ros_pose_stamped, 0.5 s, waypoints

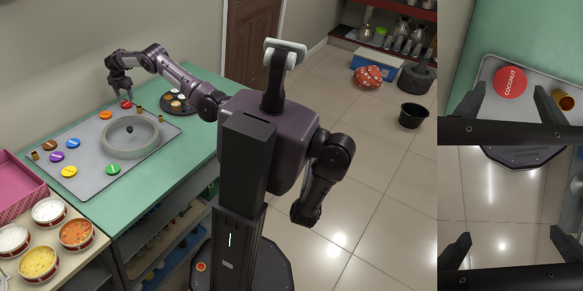R 364 -89 731, 0 0 -100, 0 100 0, 110. L 224 836 867, 15 2 -99, 14 -99 0, 67. Base. Camera -797 -281 1851, 65 36 -67, 51 -86 3
right_pose: {position: {x: 0.3641, y: -0.0889, z: 0.7313}, orientation: {x: 0.000, y: -1.000, z: 0.001, w: 0.001}}
right_gripper: {position: 0.1100}
left_pose: {position: {x: 0.2236, y: 0.8357, z: 0.8669}, orientation: {x: -0.995, y: -0.069, z: -0.077, w: 0.005}}
left_gripper: {position: 0.0670}
base: {forward: 0.0000, left: 0.0000, turn_left: 0.000}

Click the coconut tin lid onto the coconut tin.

right_pose: {position: {x: 0.3640, y: -0.0887, z: 0.7313}, orientation: {x: 0.000, y: -1.000, z: 0.001, w: 0.000}}
left_pose: {position: {x: 0.2241, y: 0.8361, z: 0.8295}, orientation: {x: -0.994, y: -0.070, z: -0.078, w: 0.005}}
base: {forward: 0.0001, left: 0.0000, turn_left: 0.000}
